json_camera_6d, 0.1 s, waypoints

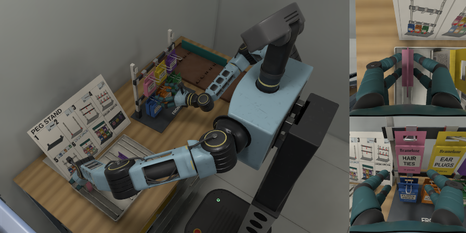R -54 -107 1419, -86 -21 47, 47 -69 55, 76, tips 19 -46 131, 19 46 131, -19 46 131, -19 -46 131. L -397 268 1280, -34 38 86, 58 -63 52, 17, tips 19 17 130, 19 -17 131, -19 -17 131, -19 17 131. Base. Camera 2015, 0 -63 -77
{"right": {"position": [-0.054, -0.107, 1.419], "rotation": [-0.212, -0.692, -0.690, 0.467, -0.692, 0.551], "gripper": 0.076, "thumb": [0.019, -0.046, 0.131], "index": [0.019, 0.046, 0.131], "middle": [-0.019, 0.046, 0.131], "ring": [-0.019, -0.046, 0.131]}, "left": {"position": [-0.397, 0.268, 1.280], "rotation": [-0.734, -0.679, 0.009, 0.585, -0.626, 0.516], "gripper": 0.017, "thumb": [0.019, 0.017, 0.130], "index": [0.019, -0.017, 0.131], "middle": [-0.019, -0.017, 0.131], "ring": [-0.019, 0.017, 0.131]}, "base": [0.000, 0.000, 0.000]}

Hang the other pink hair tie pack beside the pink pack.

{"right": {"position": [-0.004, -0.034, 1.403], "rotation": [-0.235, -0.624, -0.746, 0.065, -0.776, 0.628], "gripper": 0.076, "thumb": [0.019, -0.046, 0.131], "index": [0.019, 0.047, 0.131], "middle": [-0.019, 0.046, 0.131], "ring": [-0.019, -0.046, 0.131]}, "left": {"position": [-0.397, 0.249, 1.257], "rotation": [-0.730, -0.683, 0.014, 0.592, -0.623, 0.512], "gripper": 0.002, "thumb": [0.019, 0.011, 0.128], "index": [0.019, -0.007, 0.127], "middle": [-0.019, -0.005, 0.127], "ring": [-0.019, 0.006, 0.127]}, "base": [0.000, 0.000, 0.000]}
